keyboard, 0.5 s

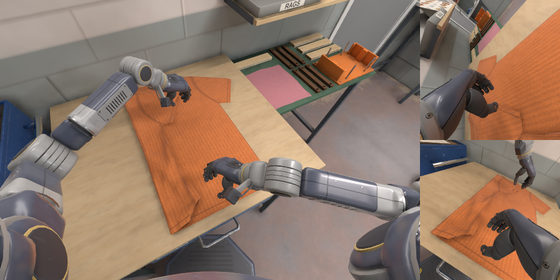R 14 555 193, -29 94 -19, -55 0 83, 46, tips 15 16 124, 21 78 125, 4 78 125, -12 78 121, -28 80 109. L -119 543 526, -11 98 17, -83 0 -56, 31, tips 14 -23 124, 21 -70 126, 4 -70 125, -13 -70 122, -28 -73 110. Base. Head 0 57. Camera 775, 0 84 54, 100 0 0

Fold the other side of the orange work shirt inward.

B 4 -51 11.5
